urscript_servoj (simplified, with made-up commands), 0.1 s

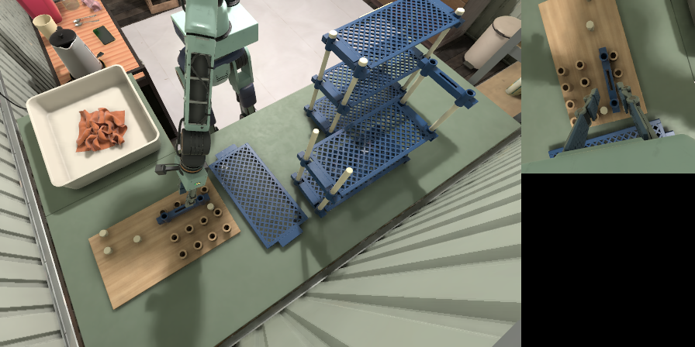R joints 20 53 -16 86 -9 33 71, 516 -384 914, 0 -35 -94, -100 3 -1, 41. Torso joints 443. Base. Camera 887 -336 1738, -34 23 -91, 53 84 1
servoj([0.3428, 0.9282, -0.2826, 1.4974, -0.1580, 0.5713, 1.2305])
rq_move(179)
set_torso([0.443])
set_base([0.000, 0.000, 0.0000])

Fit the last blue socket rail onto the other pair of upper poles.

servoj([0.3943, 1.0073, -0.2768, 1.4146, -0.1384, 0.5811, 1.2180])
